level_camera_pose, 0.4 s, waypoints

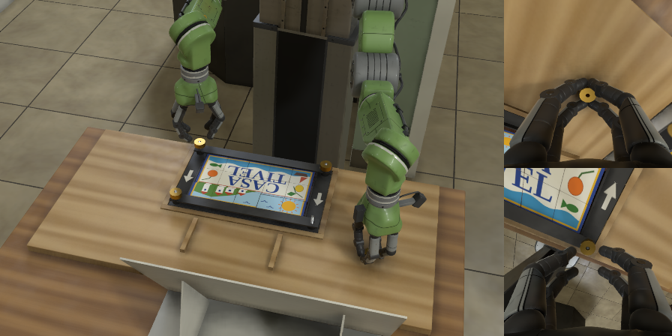R -117 931 1177, 0 100 0, -98 0 -20, 32, tips 18 -24 147, 18 24 147, -18 24 146, -18 -24 147. L 241 970 846, 0 100 0, 26 0 -97, 0, tips 18 6 148, 18 -7 148, -18 -7 147, -18 7 147. Base. Camera 1004, 0 66 75, 100 -1 0
R471733544500600500402500480032t500500500i500500500m500500500r500500500 L560743461500600500526500403000t500500500i500500500m500500500r500500500 B500500500

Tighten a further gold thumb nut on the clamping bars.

R470736544500600500405500469032 L560739461500600500526500403000t500491496i500513495m500511495r500489495
